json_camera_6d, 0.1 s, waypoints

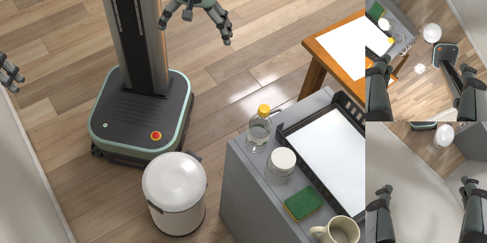R -372 -87 777, 3 51 86, 97 20 -15, 126, tips 0 -75 146, 12 74 147, -12 74 147. L 27 -201 938, 4 51 86, -97 -20 15, 126, tips 0 75 145, 12 -74 147, -12 -74 147. Camera 1890, -4 -51 -86
{"right": {"position": [-0.372, -0.087, 0.777], "rotation": [0.247, -0.840, 0.483, 0.968, 0.196, -0.154], "gripper": 0.126, "thumb": [0.000, -0.075, 0.146], "index": [0.012, 0.074, 0.147], "middle": [-0.012, 0.074, 0.147]}, "left": {"position": [0.027, -0.201, 0.938], "rotation": [-0.247, 0.840, -0.483, -0.968, -0.196, 0.155], "gripper": 0.126, "thumb": [0.000, 0.075, 0.145], "index": [0.012, -0.074, 0.147], "middle": [-0.012, -0.074, 0.147]}}

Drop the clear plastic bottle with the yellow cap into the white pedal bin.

{"right": {"position": [-0.371, -0.087, 0.776], "rotation": [0.247, -0.839, 0.484, 0.968, 0.196, -0.155], "gripper": 0.126, "thumb": [0.000, -0.075, 0.146], "index": [0.012, 0.074, 0.147], "middle": [-0.012, 0.074, 0.147]}, "left": {"position": [0.043, -0.179, 0.920], "rotation": [-0.168, 0.837, -0.520, -0.986, -0.141, 0.091], "gripper": 0.126, "thumb": [0.000, 0.075, 0.145], "index": [0.012, -0.074, 0.147], "middle": [-0.012, -0.074, 0.147]}}
